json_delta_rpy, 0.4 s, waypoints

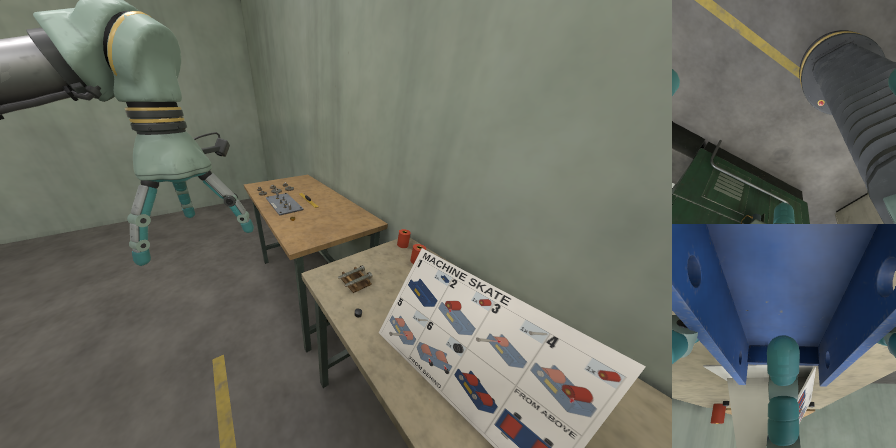R 49 -526 60, 54 23 -81, 2 96 28, 79, tips 0 -60 147, 51 35 147, 18 -11 127. L 461 178 462, 0 0 -100, 0 -100 0, 142, tips 0 82 147, 71 -41 147, -71 -41 147. Base. Camera 113 -14 646, 87 -10 -48, -12 -99 0

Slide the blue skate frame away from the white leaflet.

{"right": {"position": {"x": -9.5, "y": 17.9, "z": 2.4}, "rotation": {"roll": 0.2, "pitch": 0.2, "yaw": 0.2}, "grip": 0.45, "thumb": {"thumb_x": 0.0, "thumb_y": 34.2, "thumb_z": -6.1}, "index": {"index_x": -29.6, "index_y": -39.3, "index_z": -8.0}, "middle": {"middle_x": -0.2, "middle_y": 0.0, "middle_z": 0.0}}, "left": {"position": {"x": 0.3, "y": 0.2, "z": -0.2}}, "base": {"forward": 0.0, "left": 0.1, "turn_left": 0.0}}
